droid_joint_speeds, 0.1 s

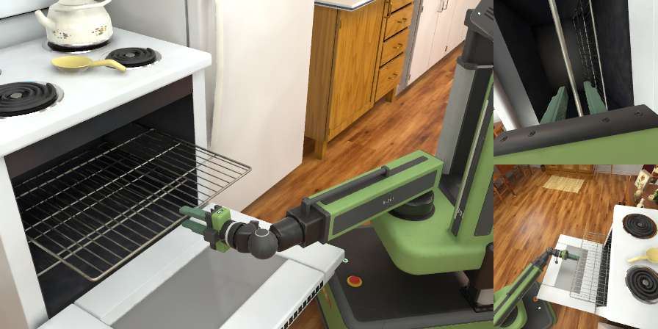R joints -27 39 -82 -72 -3, 728 70 601, 70 -70 -14, -10 10 -99, 33. Torso joints 136. Camera 736 1192 1451, -13 -84 -52, -99 15 1

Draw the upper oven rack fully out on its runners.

[-0.28, -0.039, 0.01, -0.27, 0.03, 0.40, 0.014]
